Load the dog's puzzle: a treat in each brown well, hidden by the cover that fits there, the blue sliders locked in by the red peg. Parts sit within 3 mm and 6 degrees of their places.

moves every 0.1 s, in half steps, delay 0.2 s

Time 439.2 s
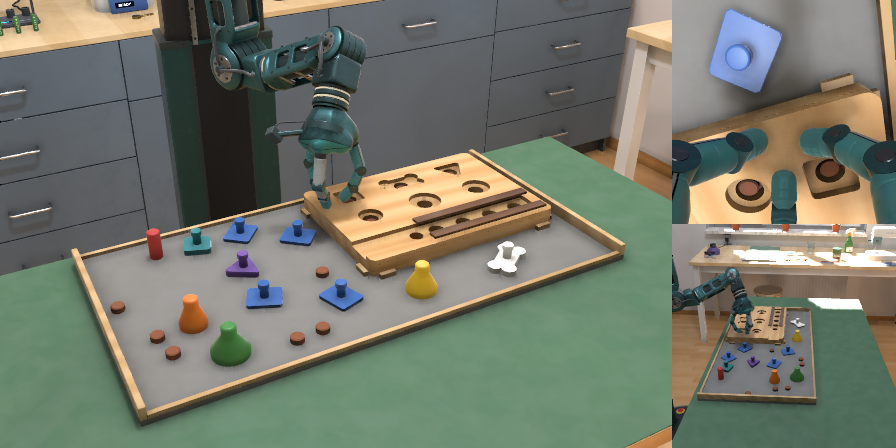C530 R488658544501600500535499594027t500478653i519511652m481511652e449618606

R404500433498508501500
R403498431498508501500
R403498431499508503500
R403500431499508503500
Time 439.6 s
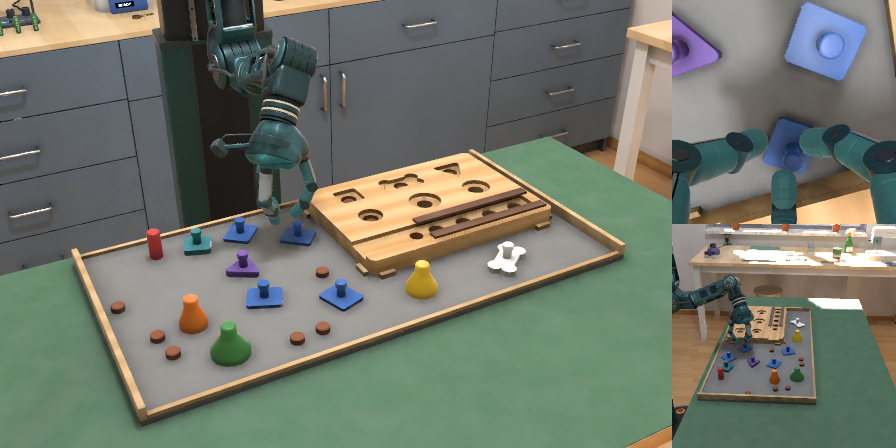C530 R467658530501600500540499592027t500478653i519511652m481511652e449618604

R403500431498508501500
R403498431498508501500
R404498433498508501500
R402500433499508503500
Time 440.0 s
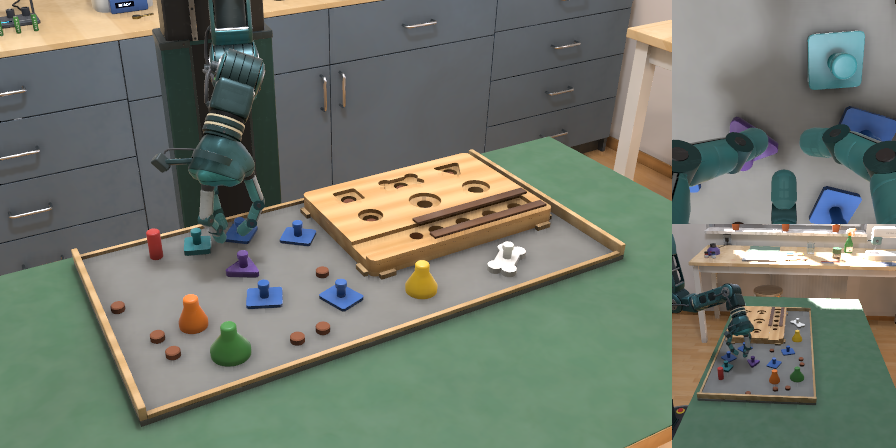C530 R447658516501600500545499589027t500478653i519511652m481511652e448617594

R402500433499508503500
R406504434498508501500
R411510436500508500500
R429518449
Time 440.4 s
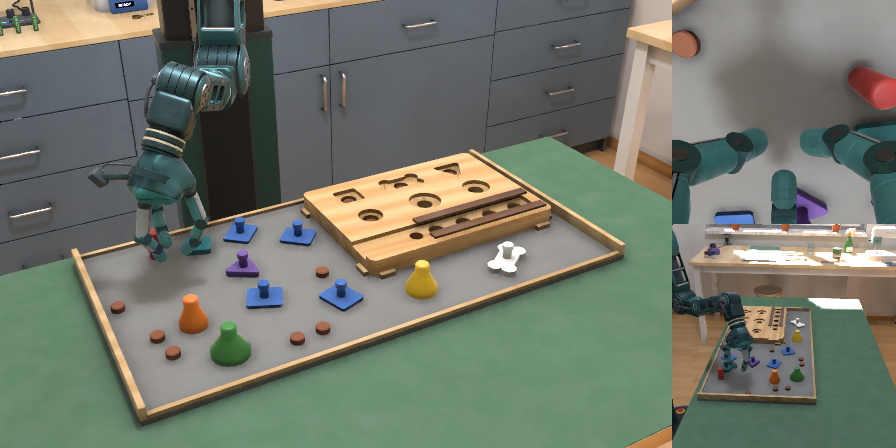C530 R427658503500600500550500586027t500478653i519511652m481511652e443613580

R454524466499504503500
R477522483
R494510494
R500502500
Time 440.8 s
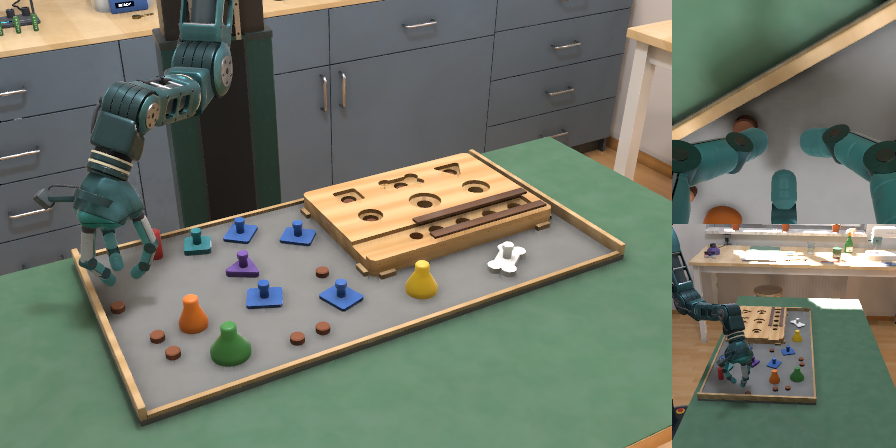C530 R413662494500600501554499584027t500478653i519511652m481511652e438610572

hold
hold
R500512500
R500524500
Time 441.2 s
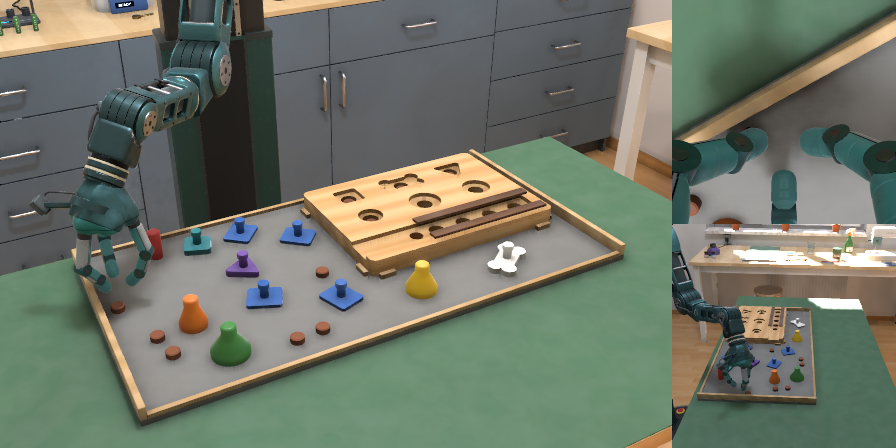C530 R413662493500600500554500584027t500478653i519511652m481511652e438610572

R500528500
R500524500
R500514500
R502504499
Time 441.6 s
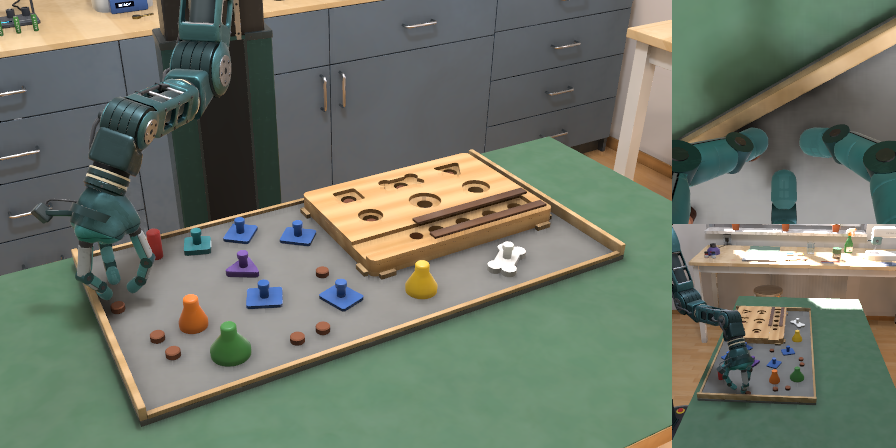C530 R413667493500600500554500584027t500478653i519511652m481511652e438610572

R508500493
R519500487
R523500481
R524498479
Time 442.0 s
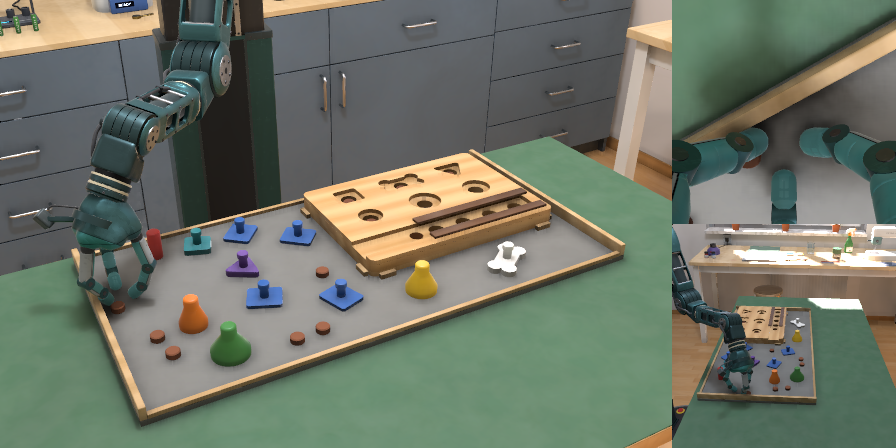C530 R415668492500600500554500584027t500478653i519511652m481511652e439609571

R522498479
R522498484
R512488492
R505478496
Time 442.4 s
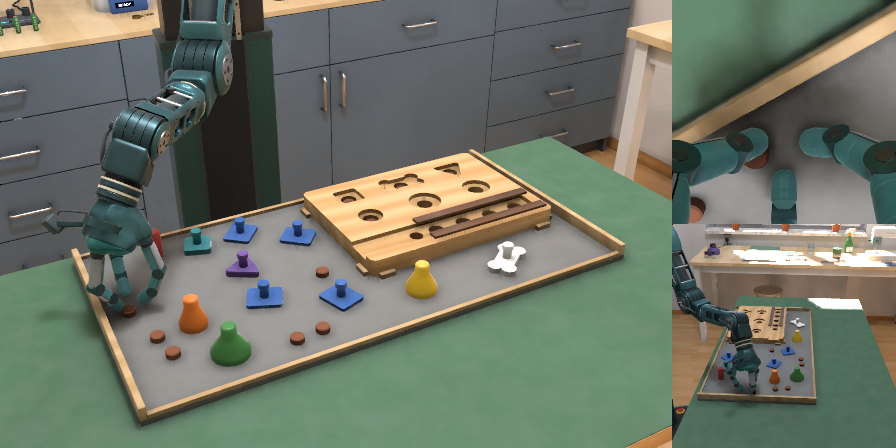C530 R419668488500600500554500584027t500478653i519511652m481511652e440608568

R502470487500498500500
R502472476500494500500
R503482473500494500500
R503496478499494498500
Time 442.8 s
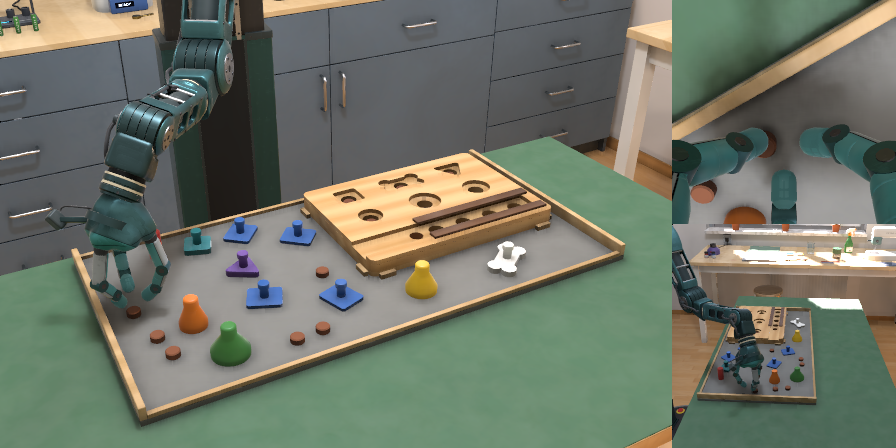C530 R420663486500600500553500585027t500478653i519511652m481511652e440606565

hold
R499500496500500500500
hold
hold
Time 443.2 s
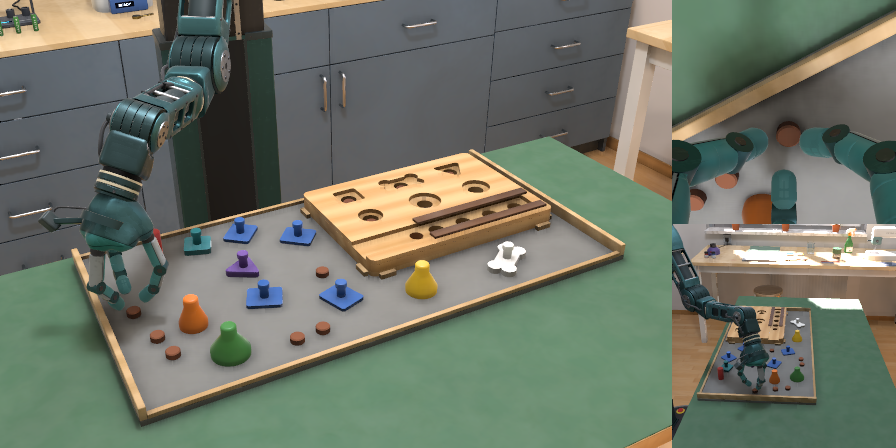C530 R420662482500600500550500587027t500478653i519511652m481511652e440605563

R501516502
R501532504
R500538506
R501532504
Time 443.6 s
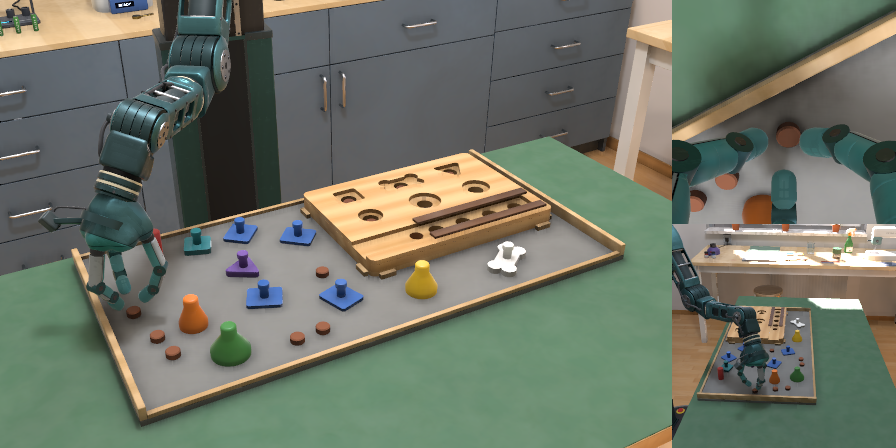C530 R420664482500600500550500586027t500478653i519511652m481511652e440605563

R501520502
hold
Rt500499500
hold
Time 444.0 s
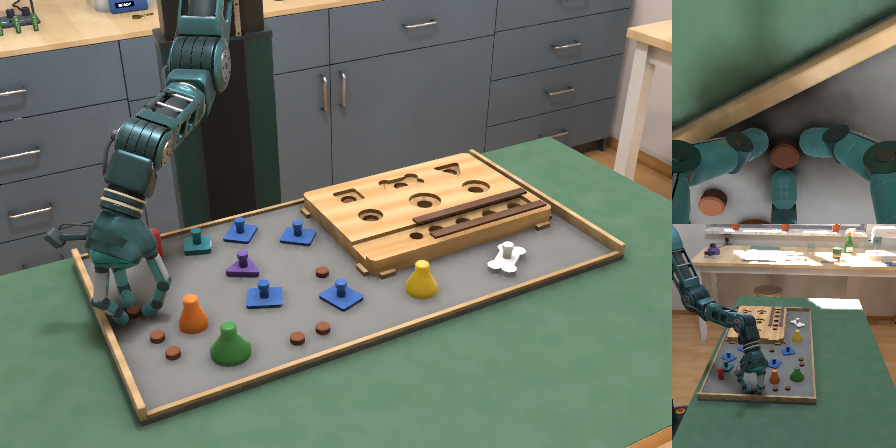C530 R420669483500600500550500586027t500478652i519511652m481511652e440605563

Rt500503500i498499500m502499500
Rt500505500i496498500m504498500
hold
Rt500505500i496498500m504498500
Rt500505500i496498500m504498500
Rt500502499i498499499m503499499
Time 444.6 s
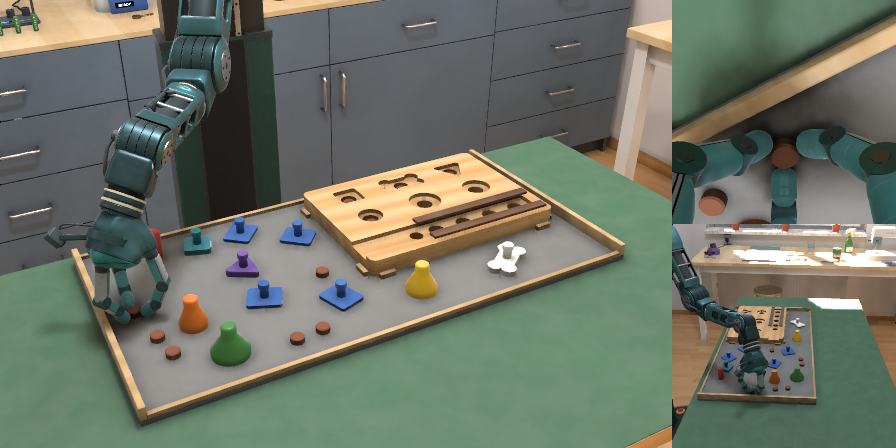C530 R421669483500600500550500586019t500483653i516509652m484509653e440605563

Rt500505497i492496496m508496496
Rt500509495i487493493m513493493
R500498500t500510494i487492492m513492492
R503480503t500509495i487493493
R511460507
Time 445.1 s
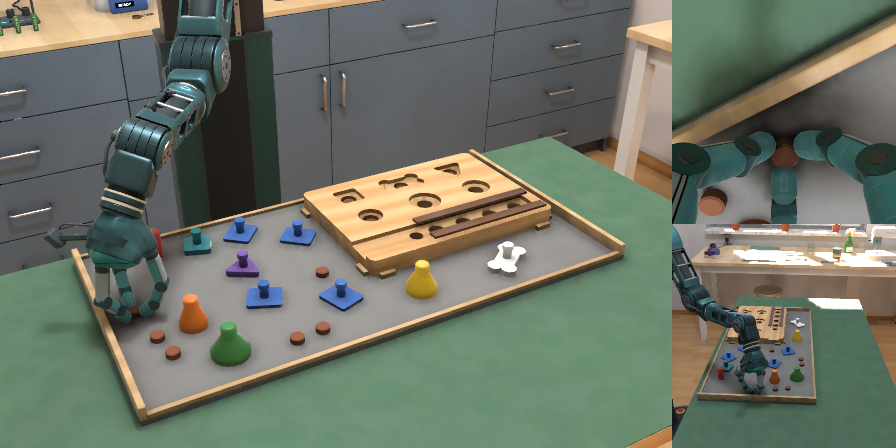C530 R421670483500600500550500586016t500484652i514508652m486508652e440605563

R538452523
R565454540500498500500
R586468556
R596478561
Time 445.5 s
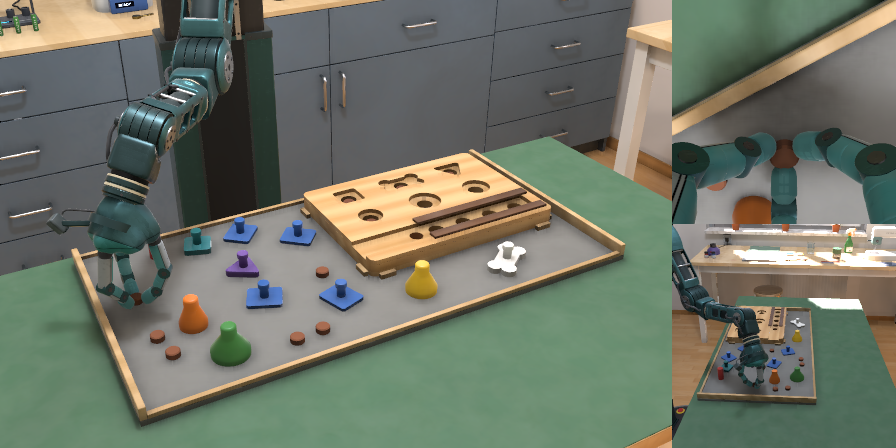C530 R426662486500600500550500586015t500485651i514508652m486508652e443608569

R600488564
R601494563502498499500
R600498564
R600500564
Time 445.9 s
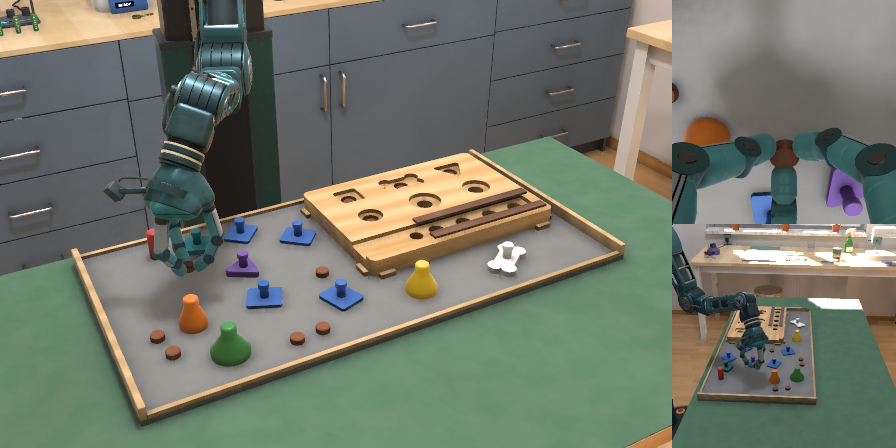C530 R445658499500600499550501587015t500485651i514508652m486508652e450613580

R601502563
R601502563
R599502562500498500500
R597502563
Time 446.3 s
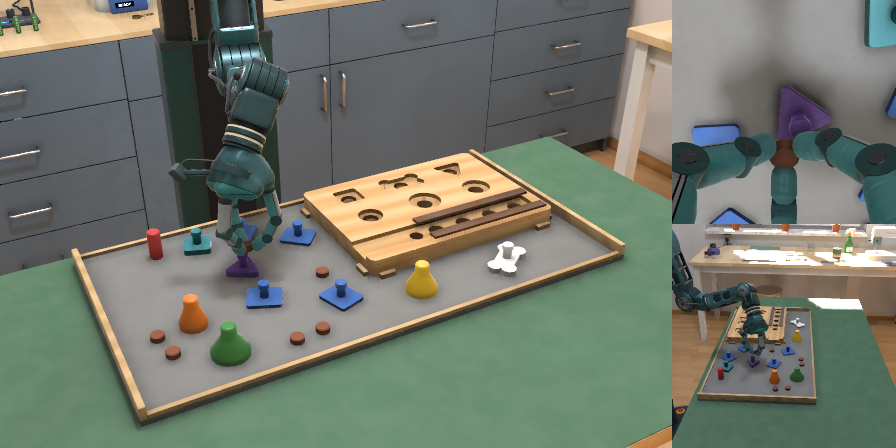C530 R466658512500600499549501587015t500485651i514508652m486508652e455616589

R599502562
R601500562
R601500562502498499500
R599502562
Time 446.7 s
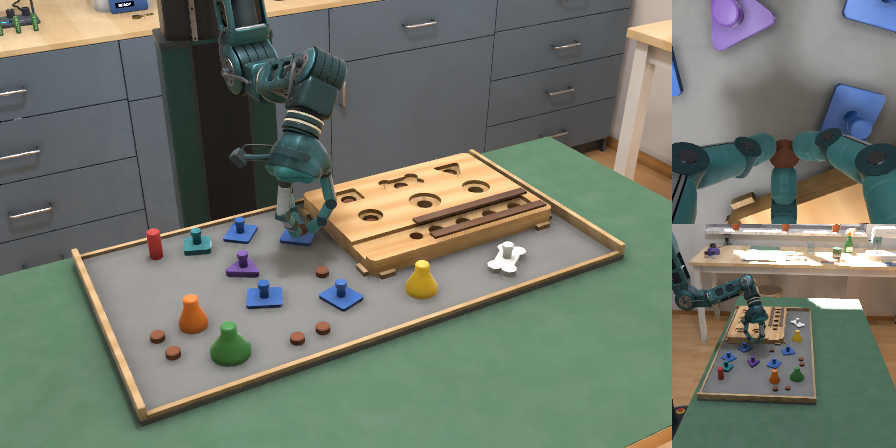C530 R486658525499600499548501588015t500485651i514508652m486508652e459616593

R599502562
R599500562
R599500562501498497500
R599502562
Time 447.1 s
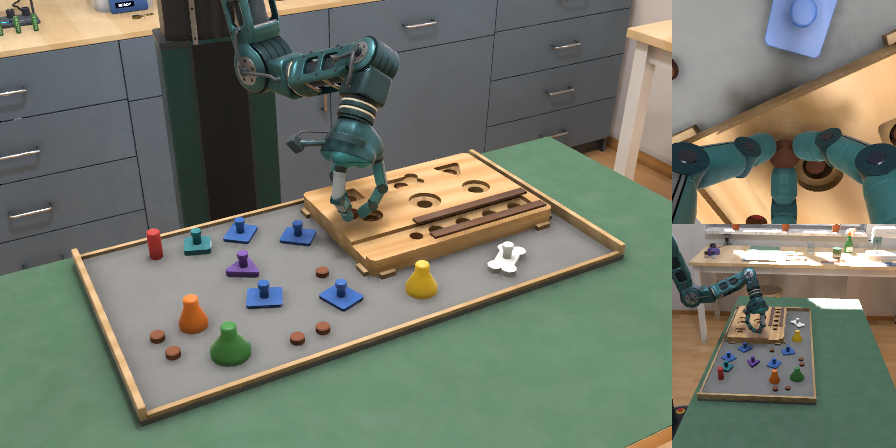C530 R510658539499600499547501588015t500485651i514508652m486508652e467615594

R596504559
R585506554
R563512539
R537516525502498499500
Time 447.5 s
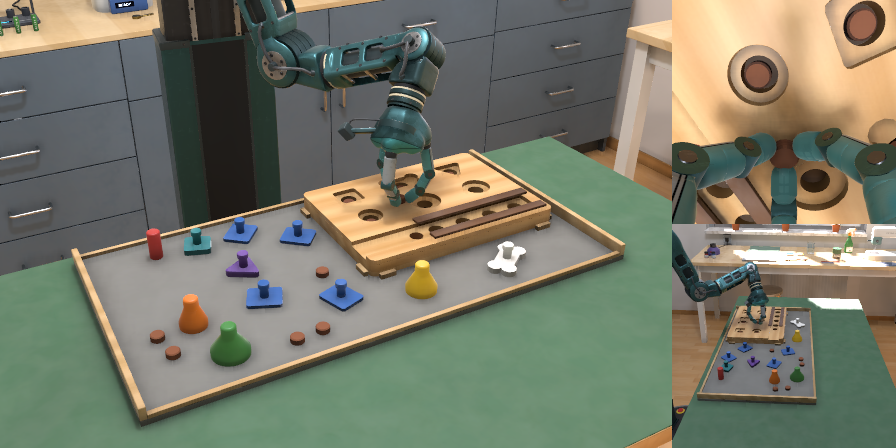C530 R527659550500600499547501588015t500485651i514508652m486508652e478611595

R516512509
R505504502
hold
hold
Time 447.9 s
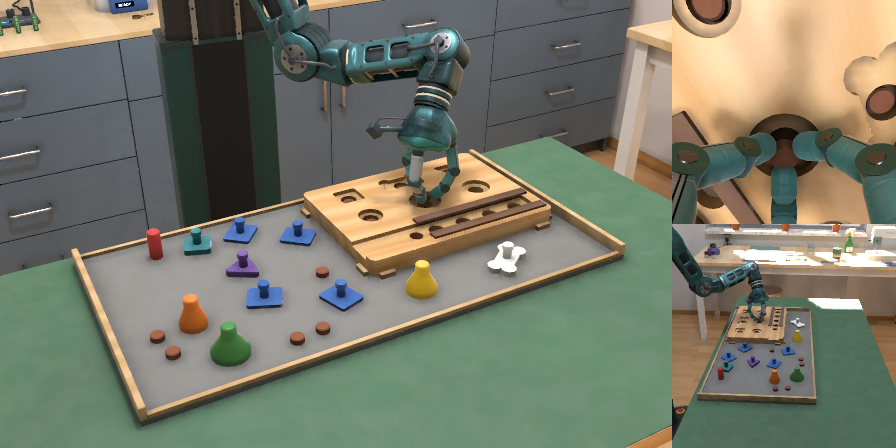C530 R534661554500600500546501589015t500485651i514508652m486508652e482610595

Rt500504498i494496497m506496497
Rt500501500i499500500m501500500
Rt500499500i501500500m499500500
Rt500499500i501501500m499501500
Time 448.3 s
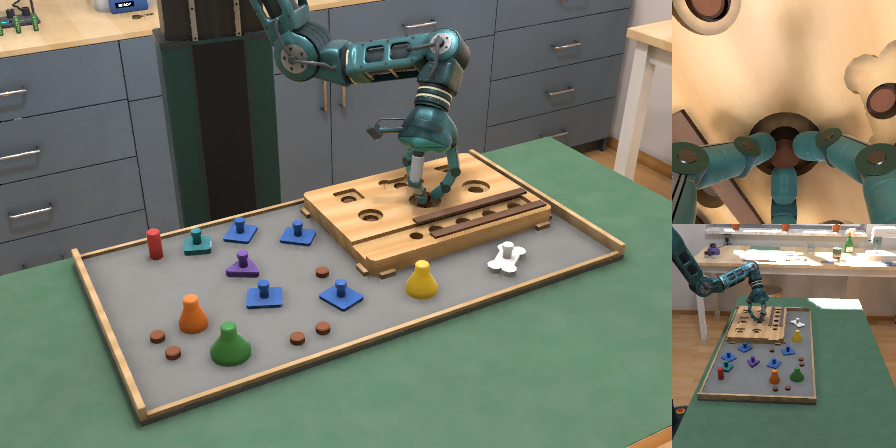C530 R534661554500600500546500589018t500483652i515509652m485509652e481610595

Rt500498499i502501499m499501499
Rt500497499m498501499
Rt500498500i502501500
Rm498501500
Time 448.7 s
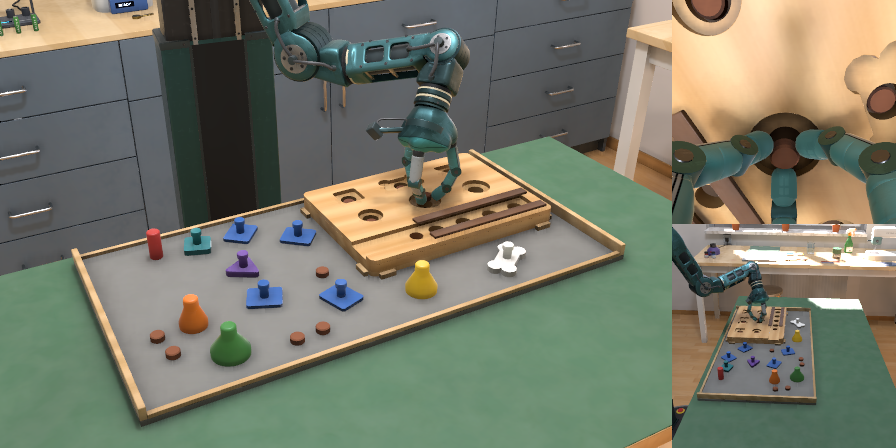C530 R534661554500600500546500589021t500481651i517510652m484509651e481610595

R492494495t500498501i502501501m498501501
R482486485
R463482469500502500500
R441484449
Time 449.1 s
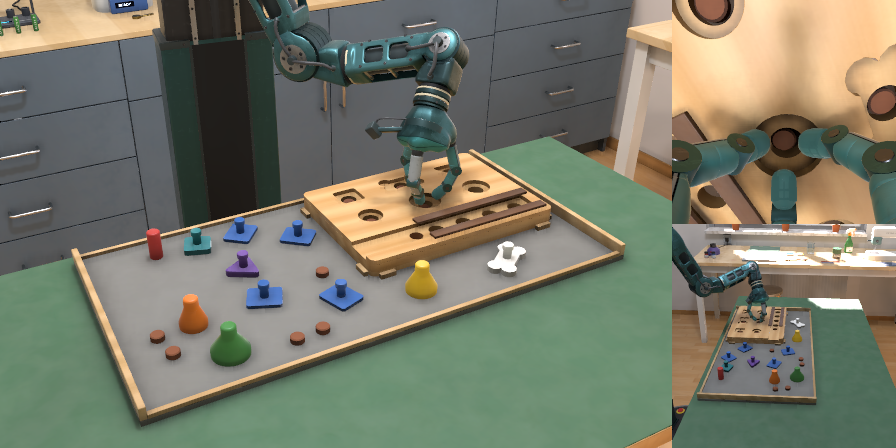C530 R533660553500600500546500589026t500479652i518511652m482511652e480610595

R423490434
R414494427t500499500
R412496427
R412496427
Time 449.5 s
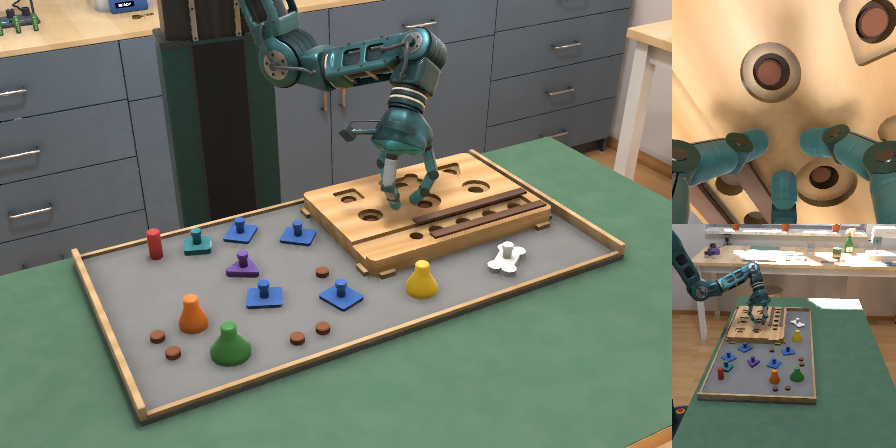C530 R518658541500600500547500588027t500478652i519511652m481511652e472613592

R412496426498502501500
R413496425
R414496427
R414496427
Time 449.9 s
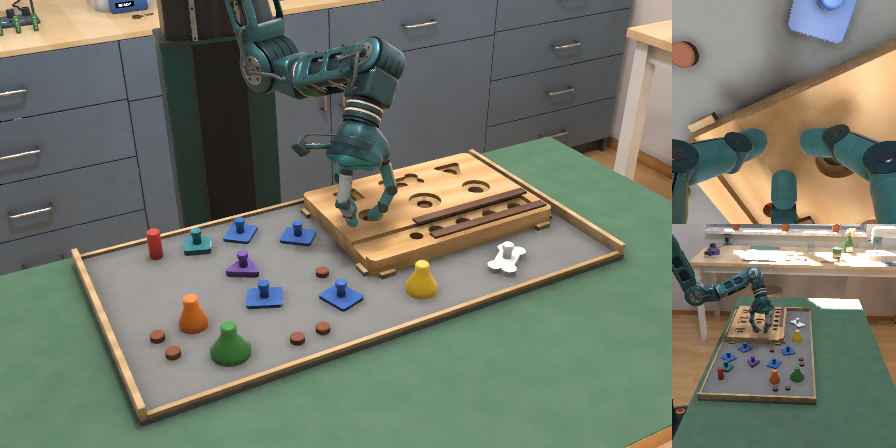C530 R500657526501600500547500588027t500478652i519511652m481511652e465614589

R413494425500502500500
R412496426
R412496426
R414496427
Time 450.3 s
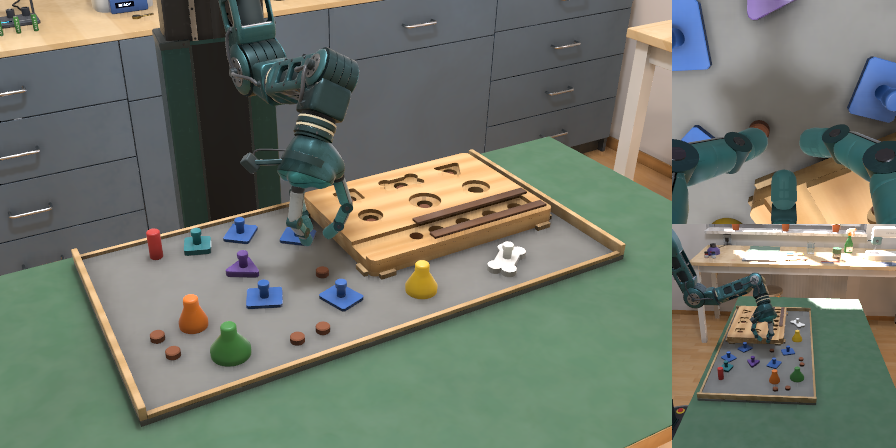C530 R480656509501600501548499588027t500478652i519511652m481511652e461613583

R414494427499502503500
R414494427
R413494425
R413496425
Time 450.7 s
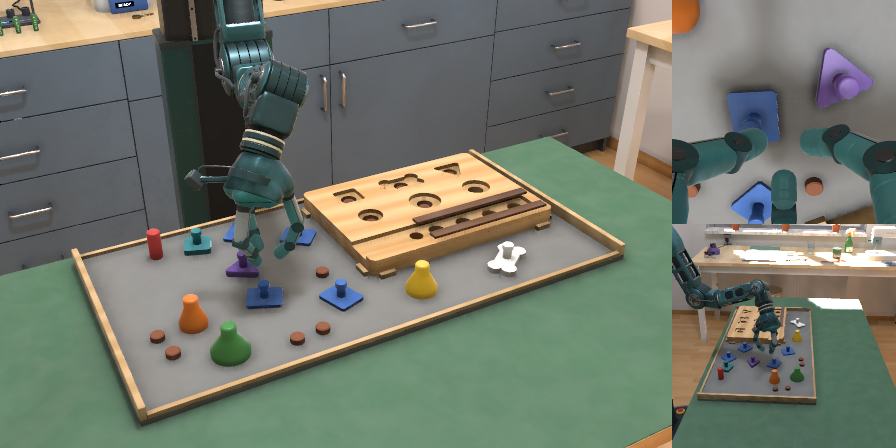C530 R464655495500600501549499587027t500478652i519511652m481511652e456610573

R412496426
R412496427498502501500
R417500430
R423510434
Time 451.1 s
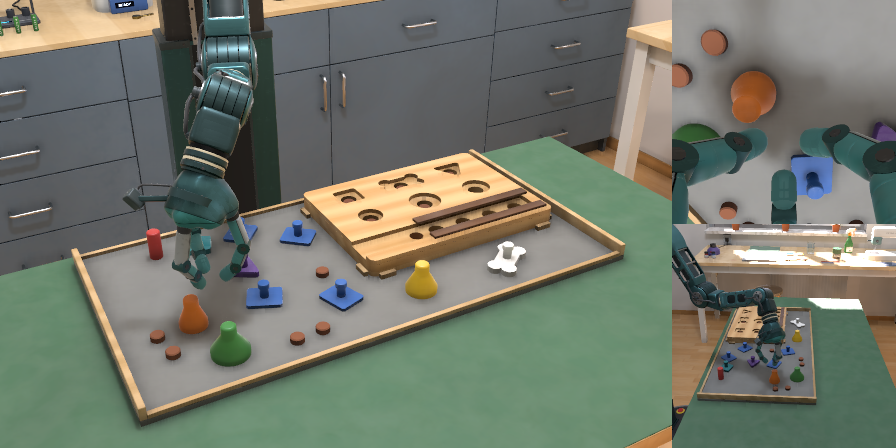C530 R446654480500600501549499587027t500478652i519511652m481511652e450603560

R439522448
R463530467
R485526486
R497514497
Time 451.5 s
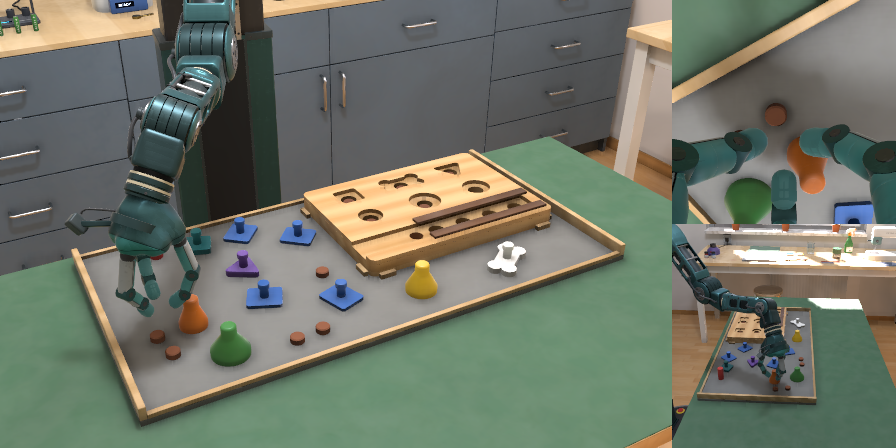C530 R432659469500600501550499587027t500478652i519511652m481511652e444595550

hold
hold
hold
R500520500
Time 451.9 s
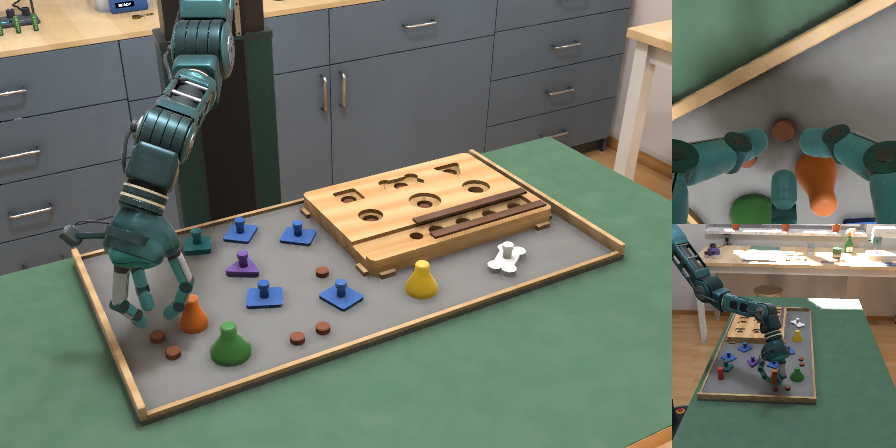C530 R432660469500600500550500587027t500478652i519511652m481511652e444594549

R500540500
R500548500
R502542499
R502526499
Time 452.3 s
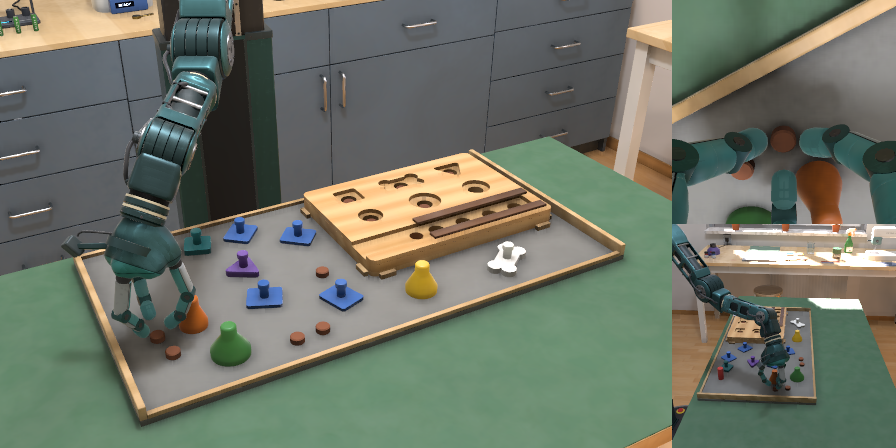C530 R432667469500600500550500587027t500478652i519511652m481511652e444593548

hold
hold
Rt500502500i498499500m502499500
Rt500504500i496498500m504498500
hold
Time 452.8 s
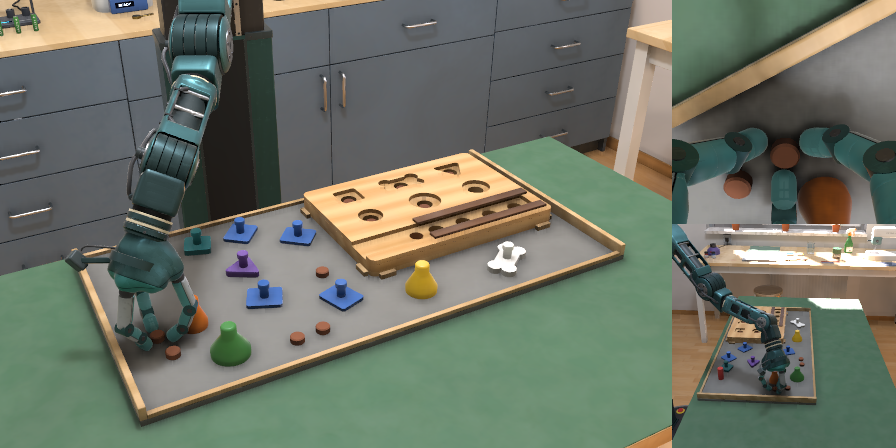C530 R432669469500600500550500587027t500478652i519511652m482511652e444591546

Rt500504500i496498500m504498500
Rt500504500i496498500m504498500
Rt500499500i499500500m501500500
Rt500503498i495497497m505497497
Rt500507496i490494494m510494494
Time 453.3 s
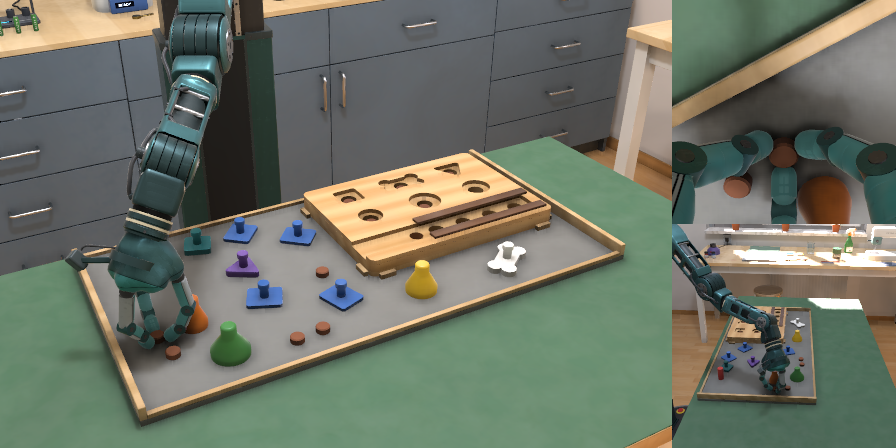C530 R432669469500600500550500587019t500482653i515509653m485509653e444592547

R500498500t500510495i487492492m513492492
R498480501i488493493m512493493
R501458502
R512436509m511493494
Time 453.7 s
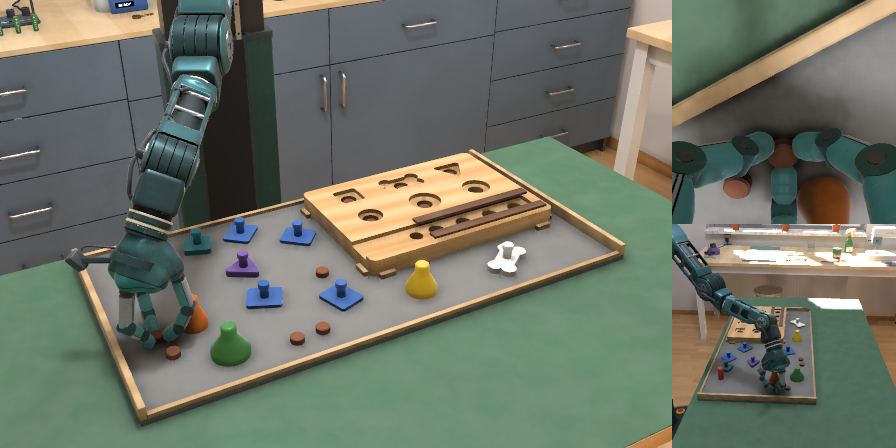C530 R432667469500600500550500587016t500483651i514508651m487508651e444592547

R530426523
R556444544
R577472561
R590494572
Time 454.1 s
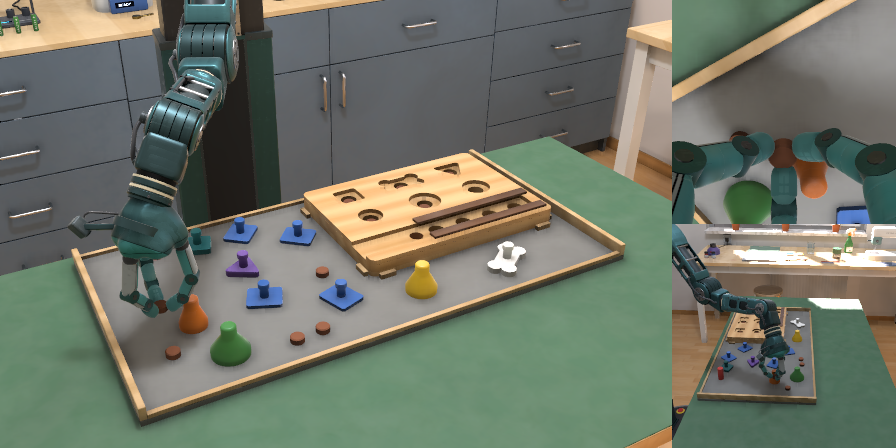C530 R438655473500600499550501587015t500483651i514508651m487508651e447599555

R594502572
R591506571
R591504571502498499500
R591504571
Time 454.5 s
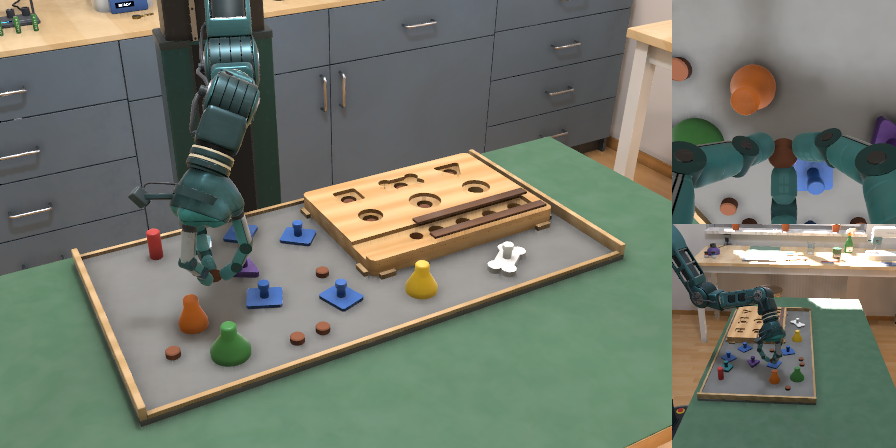C530 R457655488500600499550501587015t500483651i514508651m487508651e454607567

R591504571
R589504570
R589504570
R591504571
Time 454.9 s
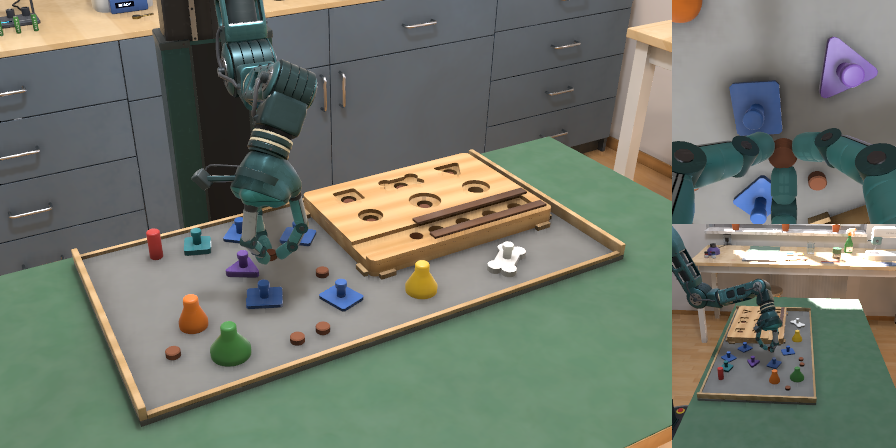C530 R478655504500600500549501587015t500483651i514508651m487508651e460611578

R591504571499498498500
R589504570
R591504569
R591504571
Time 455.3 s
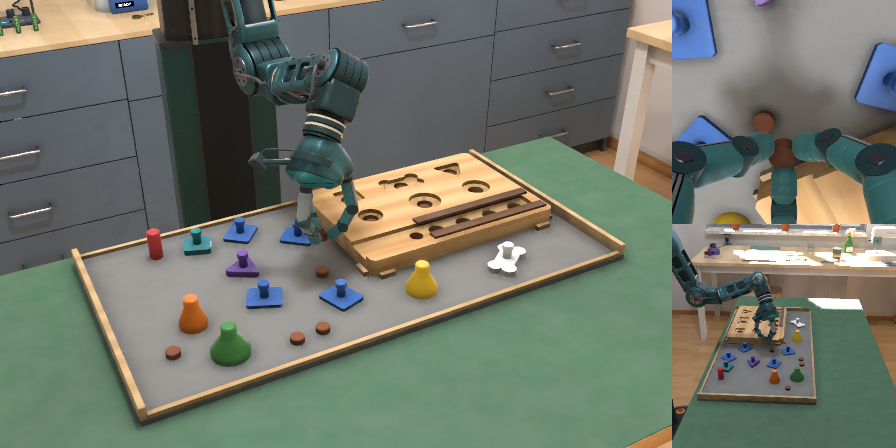C530 R494656517500600499548501588015t500483651i514508651m487508651e464613585

R589504570
R589502570502498499500
R591502571
R591502571
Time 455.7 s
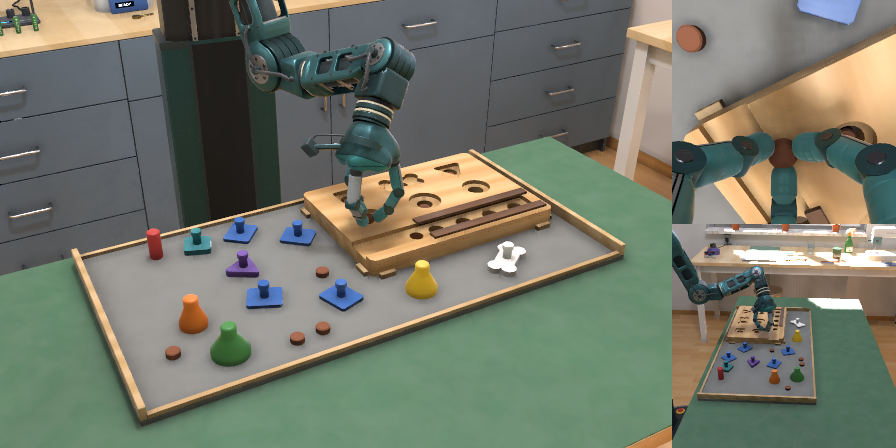C530 R513657532500600499548501588015t500483651i514508651m487508651e471612589

R591504571
R589504570i489492494m511493494
R591502569502498499500
R591502569i489492494m511492494
